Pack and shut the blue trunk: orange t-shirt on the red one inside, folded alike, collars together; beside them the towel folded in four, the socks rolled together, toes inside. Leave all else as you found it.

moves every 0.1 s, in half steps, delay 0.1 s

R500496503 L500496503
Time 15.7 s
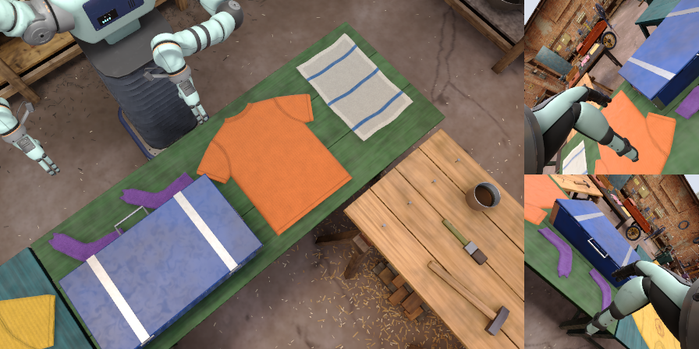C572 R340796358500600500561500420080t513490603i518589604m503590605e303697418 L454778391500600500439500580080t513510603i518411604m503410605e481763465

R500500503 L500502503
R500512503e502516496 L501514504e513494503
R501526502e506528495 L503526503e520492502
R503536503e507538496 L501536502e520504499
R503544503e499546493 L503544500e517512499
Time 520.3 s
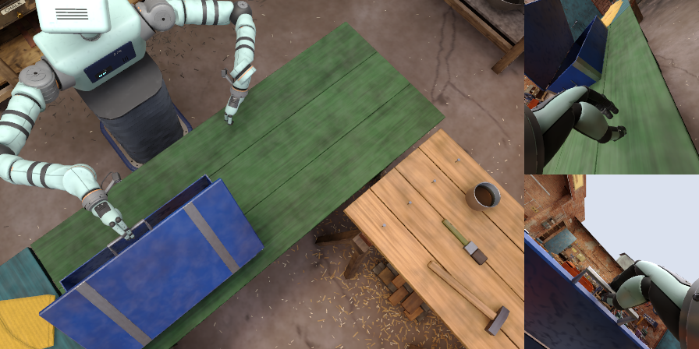C572 R417768293548564440540423450000t513535604i517541605m505536603e315774350 L479850420500600500537500593024t513479604i518442606m503442605e487817514

R470526533
R470528533499498498500
R470530533
R470532533e473510505
R472534532500500500500t498521490e475508505
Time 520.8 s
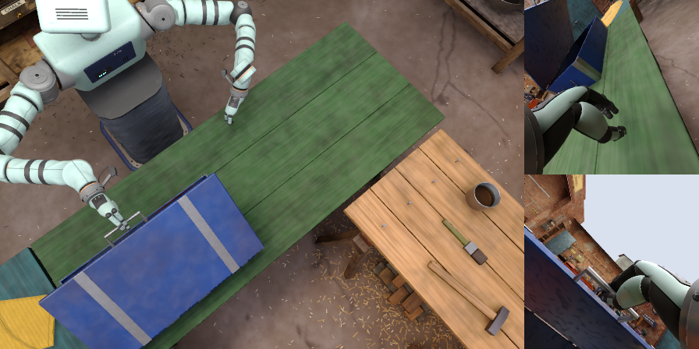C572 R411778301549563439539422451000t513535604i517541605m505536603e306778351 L479850420500600500537500593024t513479604i518442606m503442605e487817513

R473536530499500498500e475512505
R473538530e480514504
R475540529e480516504
R473542527499500498500e480516504
R475542526
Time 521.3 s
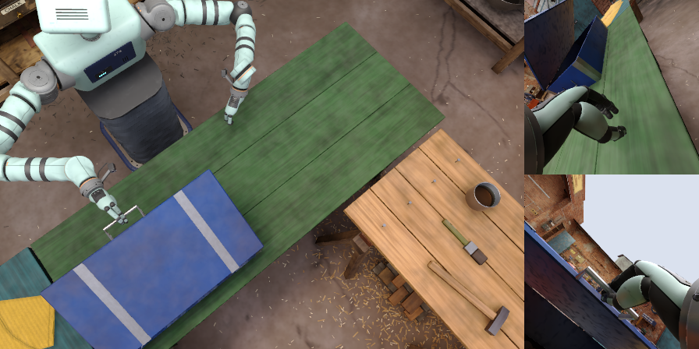C572 R405789308549562439538421452000t513535604i517541605m505536603e299781352 L479850420500600500537500593024t513479604i518442606m503442605e487817513

R477544525
R478542524498500501500
R480542522
R480542520499500498500
R481542518
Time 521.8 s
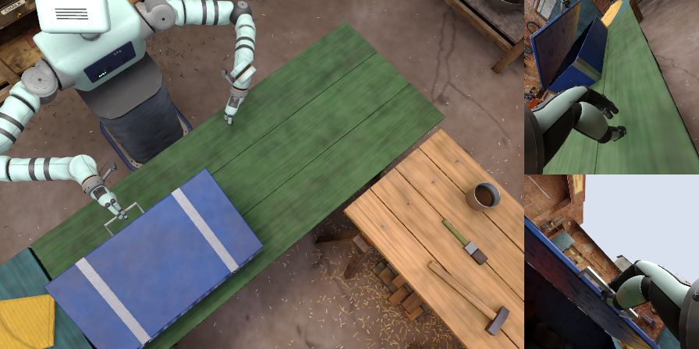C572 R401803313550560438538420453000t513535604i517541605m505536603e295786353 L479850420500600500537500593024t513479604i518442606m503442605e487817513

R483540517
R484538516500500500500
R486538514e502516499
R487536513e502516499
R487534513497498500500e502518499
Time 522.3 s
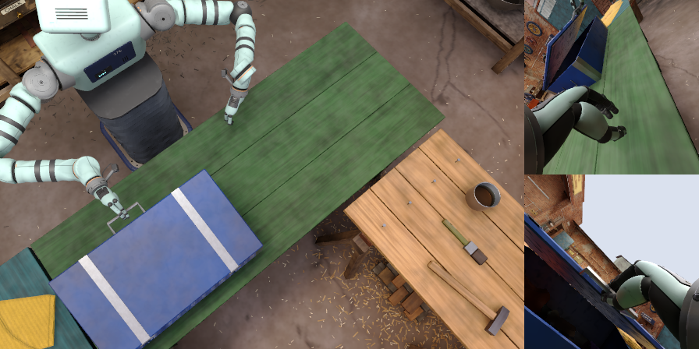C572 R398815316550559437537420453000t513535604i517541605m505536603e294791353 L479850420500600500537500593024t513479604i518442606m503442605e487817513

R488532510
R489530509500500500500
R489526509
R491524508500500500500
R491520508
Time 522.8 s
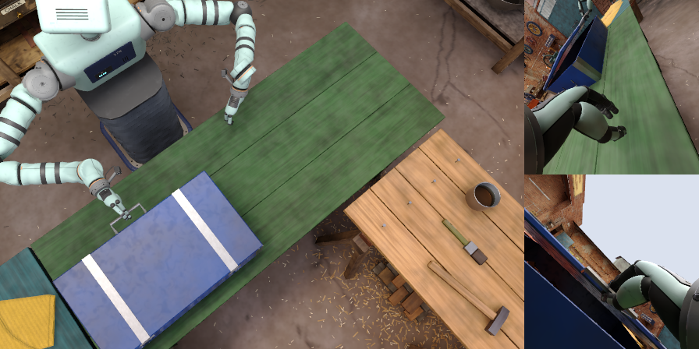C572 R397824317551558437536419454000t513535604i517541605m505536603e294796353 L479850420500600500537500593024t513479604i518442606m503442605e487817513

R492510506
hold
hold
R492500506500500500500
R492506506
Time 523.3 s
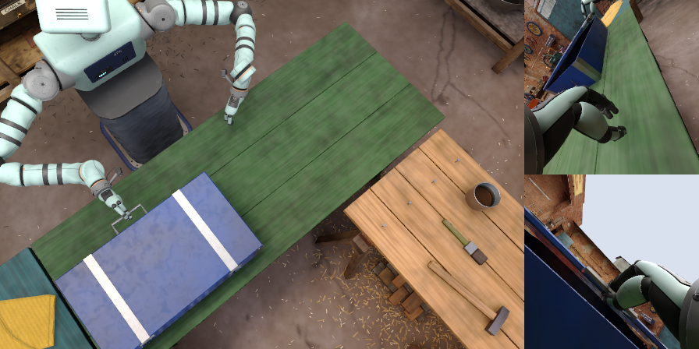C572 R397828318551558436536419455000t513535604i517541605m505536603e294798353 L479850420500600500537500593024t513479604i518442606m503442605e487817513

R492510506
R492512506
R492514506
R492514506
R492514506499500498500
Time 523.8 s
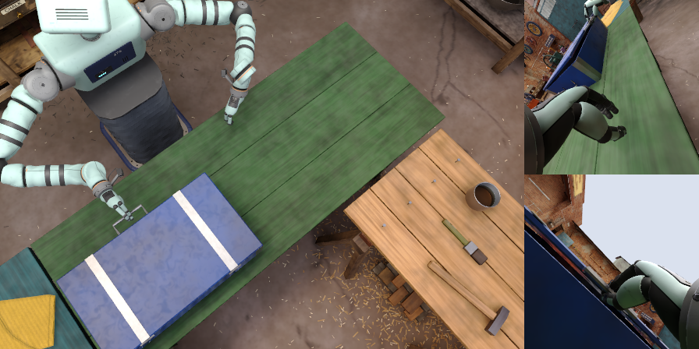C572 R397832318551558436536419455000t513535604i517541605m505536603e294801353 L479850420500600500537500593024t513479604i518442606m503442605e487817513

R494512505
R494512505
R492508506
R494504505
hold
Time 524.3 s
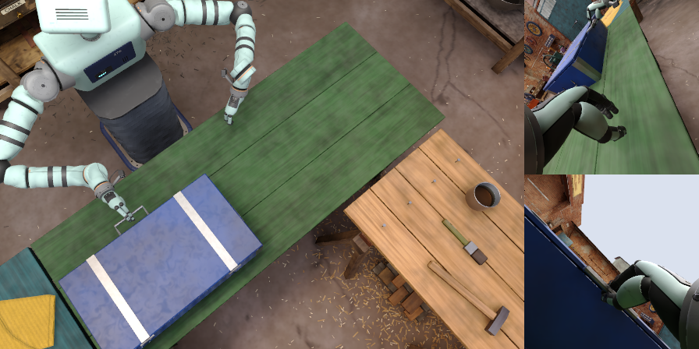C572 R396835318551557436535418455000t513535604i517541605m505536603e295804353 L479850420500600500537500593024t513479604i518442606m503442605e487817513

hold
Rt498511496i499492497m499499499
R494498505t500499500i500499500m500499500
R494496505i500501500m500501500
Rt500498500i500501500m501502500
Rt499499500i500501500m501503500
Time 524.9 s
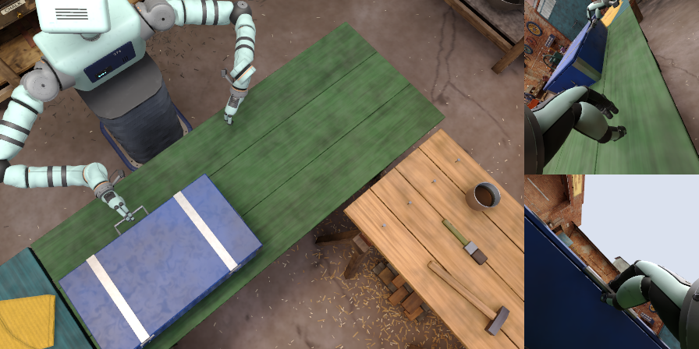C572 R396835318551557436535418455000t514533604i517544606m505536603e295804353 L479850420500600500537500593024t513479604i518442606m503442605e487817513

Rt499498500i500502500m501505501
Rt498491500i500511499m501511502
Rt498485500i500519497m501518502
Rt499481500i500521498m500520502
Rt500486500m498517501
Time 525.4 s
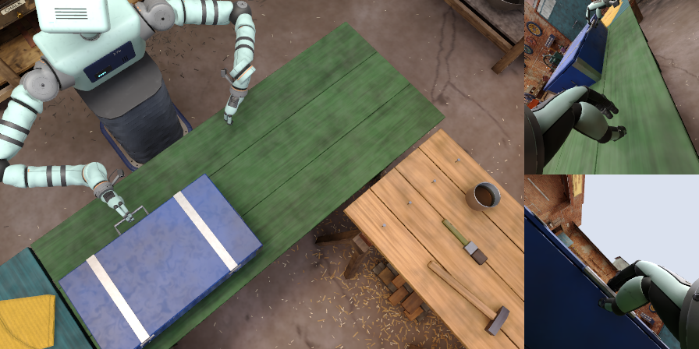C572 R396835319551557436535418455017t513523604i517554605m507550605e295804353 L479850420500600500537500593024t513479604i518442606m503442605e487817513

R495494507t500493500i500508501m498511500e502490499
R490488513i500502501m498506500
R486482517
R483480520m499502500
R484480521
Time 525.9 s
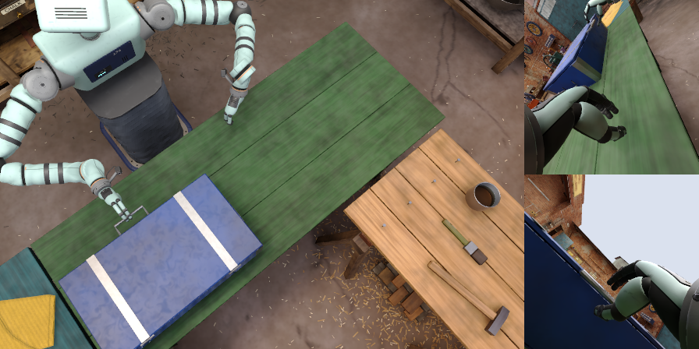C572 R394833321551557436536418455040t513513604i518566605m504565605e293801353 L479850420500600500537500593024t513479604i518442606m503442605e487817513

R485482520
R486482517
R489484515
R492490509
hold
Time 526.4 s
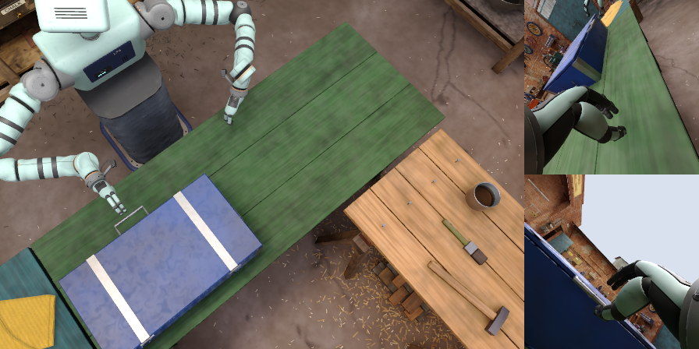C572 R390829326551557436536418455041t513513604i518566605m504566605e289798355 L479850420500600500537500593024t513479604i518442606m503442605e487817513

hold
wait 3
R502496499
hold
hold
hold
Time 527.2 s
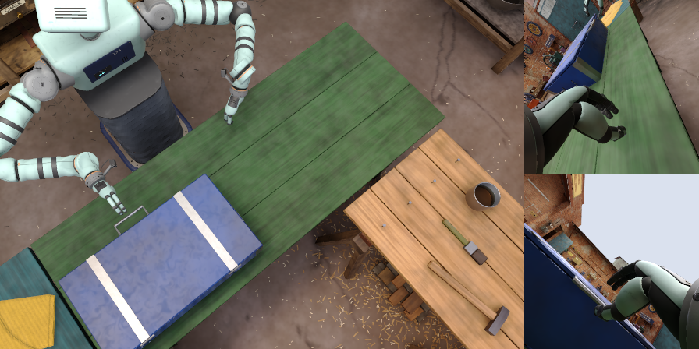C572 R390829326551557436536418455041t513513604i518566605m504566605e289798355 L479850420500600500537500593024t513479604i518442606m503442605e487817513

R492490506t500495500i500505500m500506500 L500488503t500506500i500494499m500495500
R486484512t500489500i500511500m500511500 L500480506t500511500i500489499m500489500
R485480513t500484500i500516500m500516500 L500476506t500516500i500484500m500484500
R485478510501500502500t500482499i500517499m500518500 L500474506t500518500i500482500m500482500
R488476505505502503500t500486499i500512499m500514500 L501472504t500519500i500482500m500482500
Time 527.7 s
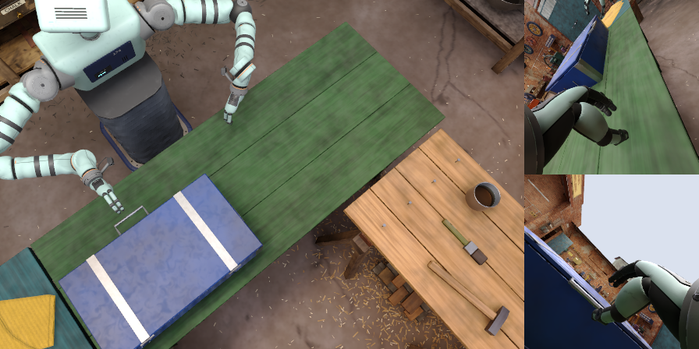C572 R388826327551557436536418455059t513504605i518576606m504576605e287796356 L479847421500600500537500593043t513488604i518433605m503432605e487815514

R490472501507504505500i500507499 L502470506t500517499i499486500m500483500
R487470497508506506500i500503499 L501468507m500489500
R487470497509506508500 L501466507i500495499
R486466496511506507500 L501464507
R484464493511506507500 L501466507
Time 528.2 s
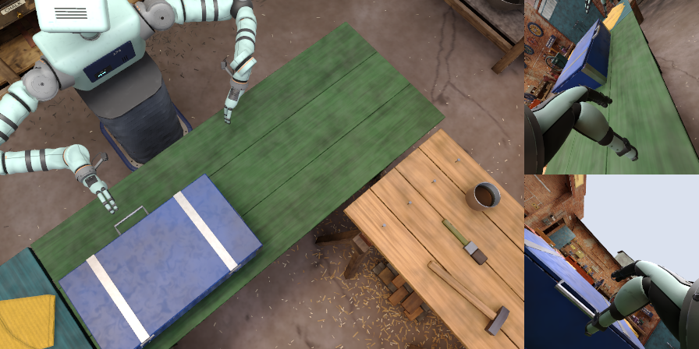C572 R385820327546564438538423448080t512490603i518587605m503589605e284789358 L480839422500600500537500593080t512510604i518413605m503411605e488810514

R482464491509506505500 L501464507
R482464491508506506500 L501464507
R481464490509506508500 L501466507
R481464490511506507500 L502466506
R481466490509506505500 L502468506
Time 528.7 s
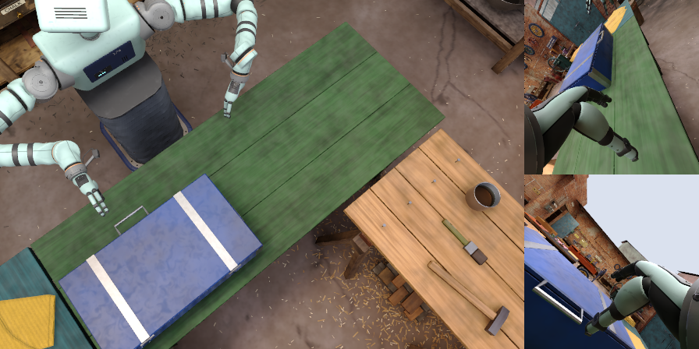C572 R380811324538573443539431439080t512490603i518586605m503590605e281780362 L480830424500600500537500593080t512510603i518411604m503410605e489804515

R481466487508506506500 L501470507
R481468487507504505500 L500470506
R481470487507504505500 L501472504
R483472489507504505500 L501476507
R485476492505504503500 L501480507
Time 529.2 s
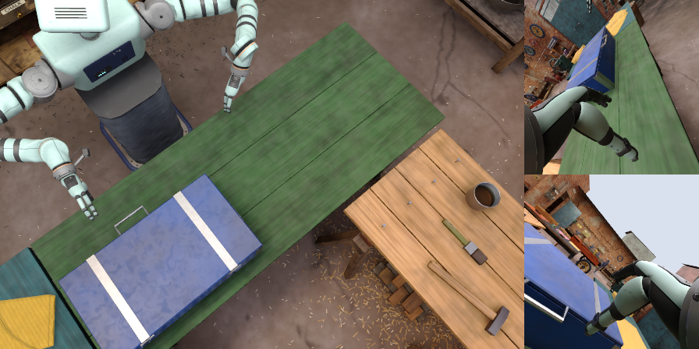C572 R375803321531579447540439432080t512490603i518586605m503590605e278775366 L481823425500600500537500593080t512510603i518411604m503410605e489800515

R492486496 L500488503
R496492498
L498496501
hold
hold
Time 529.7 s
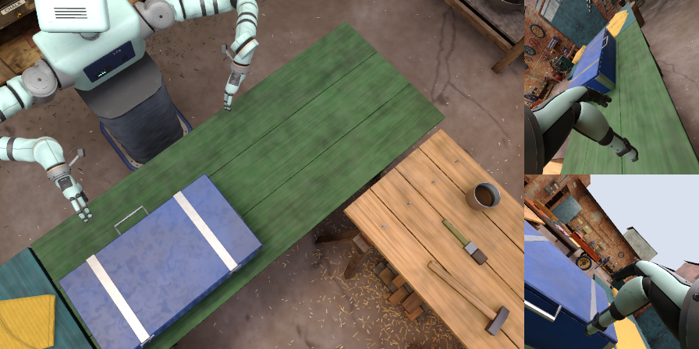C572 R373800319529581449540441429080t512490603i518586605m503590605e277773367 L481820425500600500537500593080t512510603i518411604m503410605e489798515

hold
hold
hold
hold
hold
